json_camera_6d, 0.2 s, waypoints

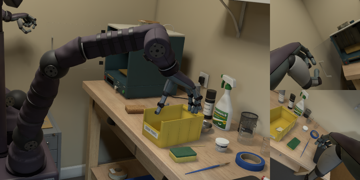R 134 67 1042, -10 95 31, 90 -5 44, 114, tips 15 -24 137, 21 109 141, 4 109 141, -13 110 136, -28 111 118. L -620 -360 1882, 49 67 55, -58 73 -37, 3, tips 16 -28 122, 17 -56 123, 7 -35 80, -9 -32 71, -22 -32 62. Camera 628, 10 -95 -31
{"right": {"position": [0.134, 0.067, 1.042], "rotation": [-0.434, -0.318, 0.843, 0.895, -0.048, 0.443], "gripper": 0.114, "thumb": [0.015, -0.024, 0.137], "index": [0.021, 0.109, 0.141], "middle": [0.004, 0.109, 0.141], "ring": [-0.013, 0.110, 0.136], "little": [-0.028, 0.111, 0.118]}, "left": {"position": [-0.620, -0.360, 1.882], "rotation": [0.652, 0.140, -0.745, -0.579, 0.727, -0.370], "gripper": 0.003, "thumb": [0.016, -0.028, 0.122], "index": [0.017, -0.056, 0.123], "middle": [0.007, -0.035, 0.080], "ring": [-0.009, -0.032, 0.071], "little": [-0.022, -0.032, 0.062]}}

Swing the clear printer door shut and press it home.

{"right": {"position": [0.134, 0.066, 1.042], "rotation": [-0.434, -0.318, 0.843, 0.895, -0.047, 0.443], "gripper": 0.114, "thumb": [0.015, -0.024, 0.137], "index": [0.021, 0.109, 0.141], "middle": [0.004, 0.109, 0.141], "ring": [-0.013, 0.110, 0.136], "little": [-0.028, 0.111, 0.118]}, "left": {"position": [-0.619, -0.383, 1.942], "rotation": [0.544, 0.177, -0.820, -0.643, 0.716, -0.271], "gripper": 0.003, "thumb": [0.016, -0.028, 0.122], "index": [0.016, -0.057, 0.123], "middle": [0.007, -0.035, 0.079], "ring": [-0.009, -0.032, 0.071], "little": [-0.022, -0.032, 0.062]}}
